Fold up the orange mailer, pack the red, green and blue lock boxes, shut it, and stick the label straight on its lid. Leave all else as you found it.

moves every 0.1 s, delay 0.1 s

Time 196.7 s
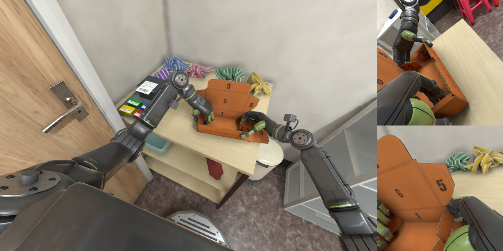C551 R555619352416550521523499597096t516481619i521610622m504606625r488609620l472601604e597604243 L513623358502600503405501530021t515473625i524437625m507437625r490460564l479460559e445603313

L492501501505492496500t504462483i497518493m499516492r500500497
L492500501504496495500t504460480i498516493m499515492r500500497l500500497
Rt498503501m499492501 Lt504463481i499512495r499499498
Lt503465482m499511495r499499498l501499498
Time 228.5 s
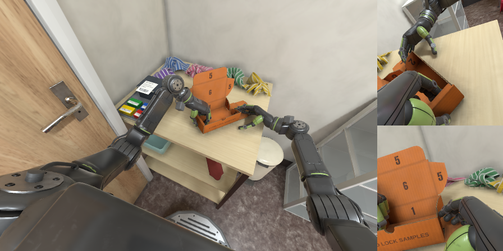C551 R556622363413549509495472596076t515501624i521592625m505592625r487593622l473595607e585601263 L512623355501599488400500492015t515468624i523438625m506437625r490459566l479461560e443606309

R511494499t500496500l499504498 Li501501500
R520490500m500504500
R527488500t500499500l500501499 Lt498497500
R533485501 L500498499501500500500t499500500m500505500
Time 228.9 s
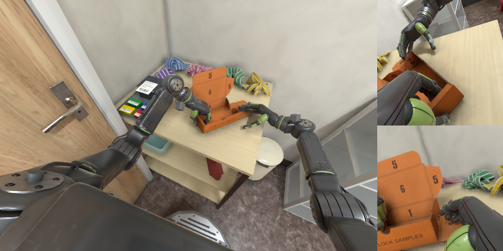C551 R564619364413549509495473596085t515497624i521597625m504597625r487597622l473595607e588597265 L512623355501599488400500492015t515468624i524438625m506437625r490459566l479461560e443606309

R534483501 L500499498502500500500t500501500i499500500
R530484501 L499500498503500501500m500505500
R523487500 L499500498503500501500m500506500
R514491500 L499499498503500501500m500506500
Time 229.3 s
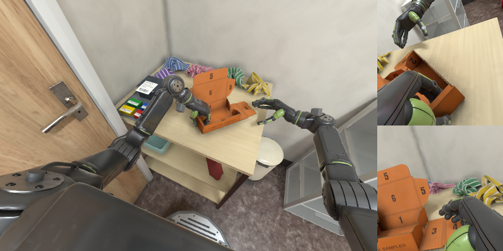C551 R577613364413549509495472596085t515497624i521597625m504597625r487597622l473594607e592589269 L511623354500600491400499492015t515470625i523438626m506443626r490459566l479461560e442606309

R506495499 L499499497503500501500t500495499i500502500m500501499
L499500498503500501500t501486496i499506498m499503497r500500498l500499498
Lt502478493i499510497m499507495r500500497l501500497
R499499499 L500499499t502478492i499510496m499509495l501499497
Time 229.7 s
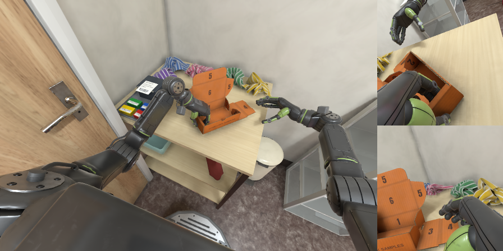C551 R579612364413549509495472596085t515497624i521597625m504597625r487597622l473594607e592587270 L511623354499600495400498491006t516465623i523440625m506447624r490459565l479461558e441607308

Lt501481493i499511496r500500497l501499497
Lm500507497r500500497
Ll500500498
Li498509497r500500497l500500498
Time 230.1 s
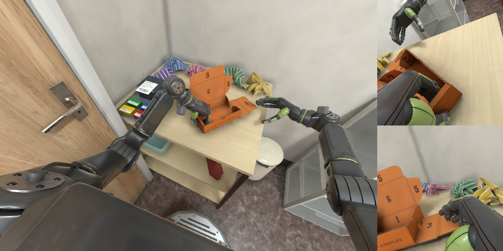C551 R579612364413549509495473596085t515497624i521597625m504597625r487597622l473594607e592587270 L511623354499600495400498492005t516465624i524441624m506448624r490459562l479460555e441607308

Ll500500498
hold
Lt500488496i499506498m500504498
Lt500498500i500501500m500501500r500500501l500500501
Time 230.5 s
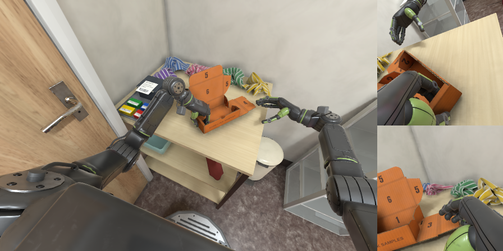C551 R579612364413549509495473596085t515497624i521597625m504597625r487597622l473594607e592587270 L511623354499600495400498492005t516465624i523441625m506448624r490459560l479460553e441607308

L499500499t500502500i500498500m500498500
Lt500503500i500496500m500496500
Lt500503500i500496500m500495500
Lm500497500
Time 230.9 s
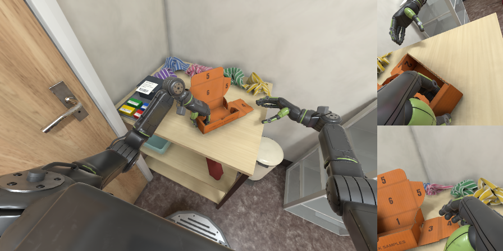C551 R579612364413549509495473596085t515497624i521597625m504597625r487597622l473594607e592587270 L511624354499600495400498492014t517470624i524437625m507444624r490459561l478460554e441607308

hold
Lt499500499
Li500500499
hold
L500498499500498500500
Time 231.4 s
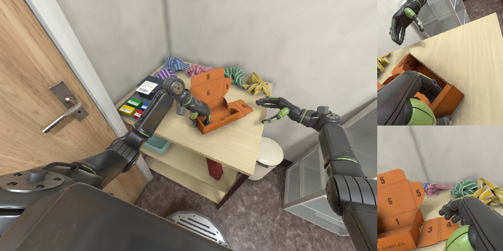C551 R579612364413549509495473596085t515497624i521597625m504597625r487597622l473594607e592587270 L511624354499600495400498492017t517471624i524436624m506443624r490459561l478460554e441607308

L500498498500492500500t499499499
L500498498500488499500
L500497498500486499500i500501501
L500498499500486500500t499501501i500497501m500499501r500501505l500501505
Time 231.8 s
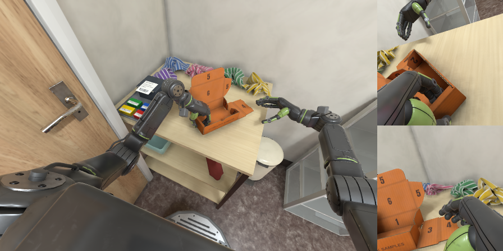C551 R578612364413549509495473596085t515497624i521597625m504597625r487597622l473594607e592587270 L511623354500600494403499476018t516472623i524436624m507442624r490459561l478460554e441609305

L500498499501486500500t500494499i500499500m500501499r500501504
L500498498501486500500t501488497i499503499m499505498r499500500l500500501
L500498498500486499500t501487497r500500497l501499497
L500498499500488499500t500491498m499506498r500500497
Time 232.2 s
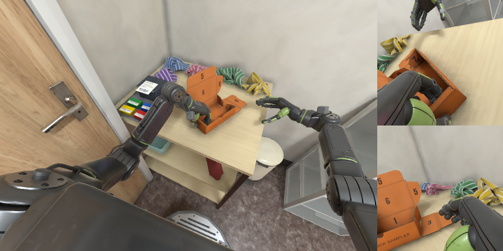C551 R579612364413549509495473596085t515497624i521597625m504597625r487597622l473594607e592587270 L512623353502600495410500456010t517466622i523437624m506444624r490459563l478460557e441612302

Lt499497500r500500497l501499498
L499498499500498500500t498501501i500501500m500500501r500500497l500500498
L499499499m501499501l500500498
Lt498501500r500499498
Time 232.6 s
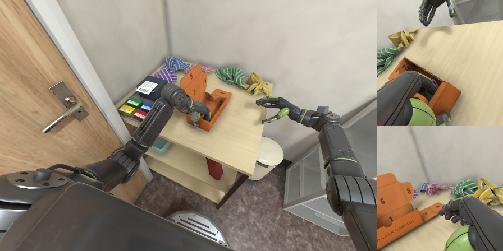C551 R579612365413549509495473596085t515497624i521597625m504597625r487597622l473594607e592587270 L512622353503600495413500450011t516467623i523437625m506445624r490460559l479460554e441612301

Lt498501500r500499500
Lt499501500r500499502l500500501
R501498494500500499500 Lt500496499i500503499m500503499r500500502l500500502
R503496487500500496500 L500500499t500490497i500505499m499505498r500499500l500500501
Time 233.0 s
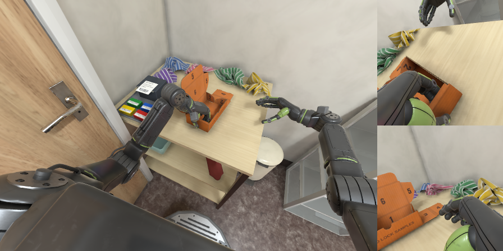C551 R579612364413549509495473596085t515497624i521597625m504597625r487597622l473594607e593588269 L512622353503600495413500450012t516468624i523437624m507445624r490459560l478460554e441612301

R504495480500500494500 L499500498501503500500t500488497i500506499m499505498r500499498l500499498
R506494474501500493500 L498499496501506500500
R506494471501500492500 L496498496500510500500i499505499m500505499r500499497
R506494471501500492500e519506468 L495498497500513500500t501491497m500506498l500499498
